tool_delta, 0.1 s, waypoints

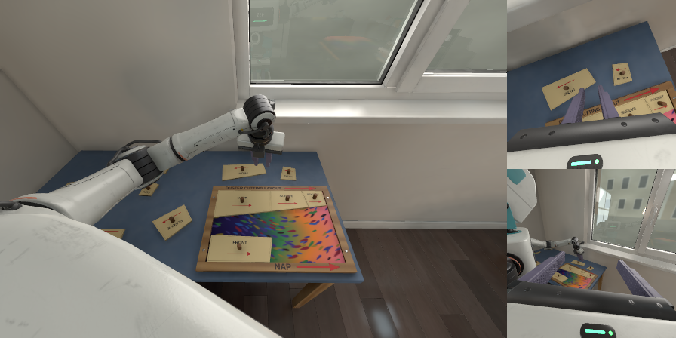R 435 63 -89, -47 13 87, 88 8 46, 128. L 32 441 459, 7 93 35, 98 0 -20, 32. Base. Head 26 46. Camera 532, 0 72 70, 100 0 0

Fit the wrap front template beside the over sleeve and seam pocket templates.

R501500500 L505481504509500476500 B500500500 E499499
